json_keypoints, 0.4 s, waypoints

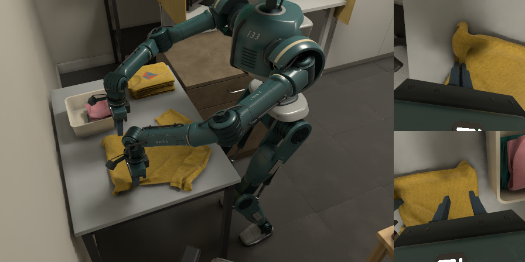R 593 -63 85, 10 -1 -100, 0 -100 1, 45. L 595 158 15, 10 -1 -100, -1 -100 1, 4. Base. Camera 694 967 988, -28 -68 -68, -92 38 0
{"right": {"points": [581.8, -61.4, 204.2, 593.3, -30.3, 84.5, 593.5, -94.8, 85.1]}, "left": {"points": [583.7, 159.2, 134.5, 595.2, 146.2, 15.2, 595.3, 169.8, 14.9]}, "base": [0.0, 0.0, 0.000]}

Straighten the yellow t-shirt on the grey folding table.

{"right": {"points": [580.8, -63.6, 191.1, 593.7, -31.8, 71.6, 594.0, -96.3, 71.9]}, "left": {"points": [582.8, 165.1, 145.6, 595.1, 153.7, 26.4, 595.3, 173.7, 26.2]}}
